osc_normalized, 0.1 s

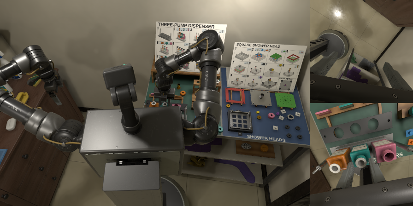R 408 -122 1003, 0 0 -100, -17 -99 0, 36. L 380 420 1166, 0 0 -100, 99 16 0, 110. Base. Camera -353 -112 2057, 59 4 -81, -1 -100 -6

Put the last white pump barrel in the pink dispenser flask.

[0.022, -0.043, 0.032, 0.000, 0.000, 0.000, 0.18, 0.000, 0.000, 0.000, 0.000, 0.000, 0.000, -1.00, 0.000, 0.000, 0.000]
